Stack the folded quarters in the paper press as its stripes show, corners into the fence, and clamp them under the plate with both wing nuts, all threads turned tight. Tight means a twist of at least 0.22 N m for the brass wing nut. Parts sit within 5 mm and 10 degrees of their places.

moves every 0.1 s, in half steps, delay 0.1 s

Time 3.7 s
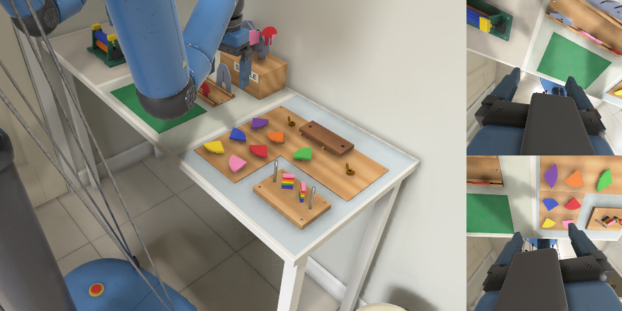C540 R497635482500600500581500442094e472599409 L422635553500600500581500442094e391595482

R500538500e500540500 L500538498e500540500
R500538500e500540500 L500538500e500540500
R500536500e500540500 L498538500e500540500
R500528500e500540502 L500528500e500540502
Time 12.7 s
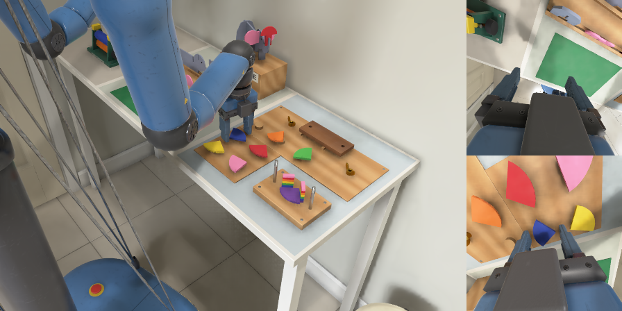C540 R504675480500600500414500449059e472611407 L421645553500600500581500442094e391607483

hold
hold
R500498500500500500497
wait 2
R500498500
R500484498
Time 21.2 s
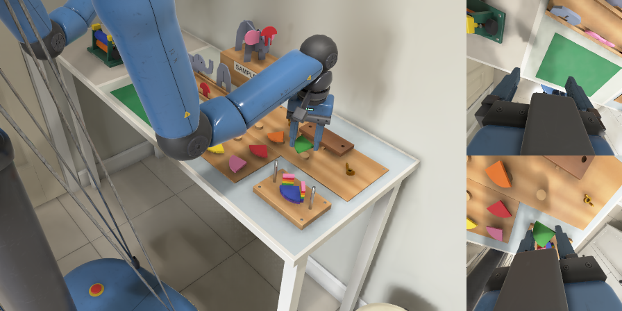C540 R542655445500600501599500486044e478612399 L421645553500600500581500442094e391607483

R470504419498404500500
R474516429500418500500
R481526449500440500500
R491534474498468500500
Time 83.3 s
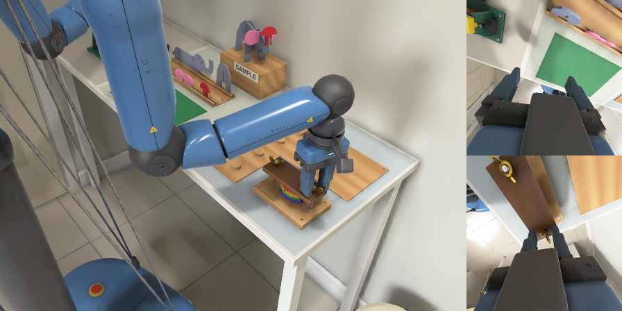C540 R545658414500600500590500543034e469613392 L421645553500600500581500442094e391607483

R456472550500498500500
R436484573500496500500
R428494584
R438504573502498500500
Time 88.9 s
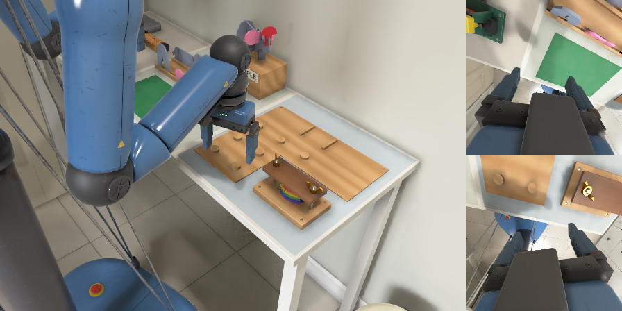C540 R499650432500600500591500458093e450610371 L421645553500600500581500442094e391607483

hold
hold
hold
hold
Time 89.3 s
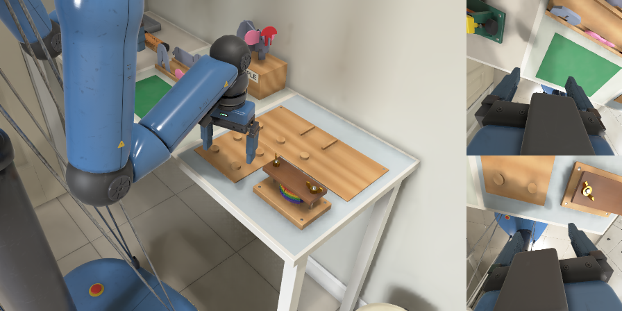C540 R499650432500600500591500458093e450610371 L421645553500600500581500442094e391607483

done
